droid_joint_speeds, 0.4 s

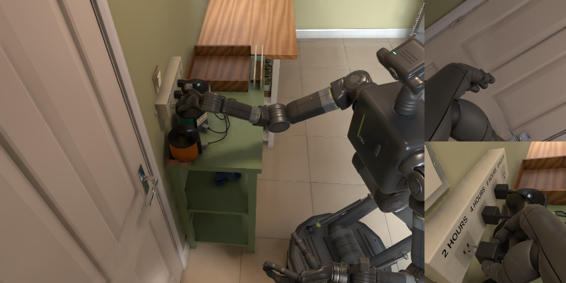R joints 59 13 -8 67 -35 -90 111, 676 -432 1085, 71 -24 -66, -31 -95 2, 10, tips 15 29 124, 15 63 125, 7 45 62, -10 43 56, -22 42 51. L joints 1 30 20 123 69 -33 69, 477 301 1140, 55 -82 16, -83 -56 -2, 96, tips 15 12 123, 21 -106 124, 4 -106 125, -13 -107 122, -28 -104 102. Torso joints 323. Base. Camera 675 698 2056, -7 -68 -73, -98 18 -7

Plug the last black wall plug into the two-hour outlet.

[0.05, -0.01, -0.01, -0.10, -0.01, 0.05, 0.03, 1.00, 0.000, 0.000, 0.000, 0.000, 0.000, 0.000, 0.000, 0.000, 0.000, 0.000, 0.000, 0.000, 0.000, 0.000, 0.000, 0.00, 0.00, 0.00, 0.00, 0.00, 0.00, 0.00, 0.00, 0.000, 0.000, 0.000, 0.000, 0.000, 0.000, 0.000, 0.000, 0.000, 0.000, 0.000, 0.000, 0.000, 0.000, 0.000, 0.000, 0.000, 0.000, 0.000]
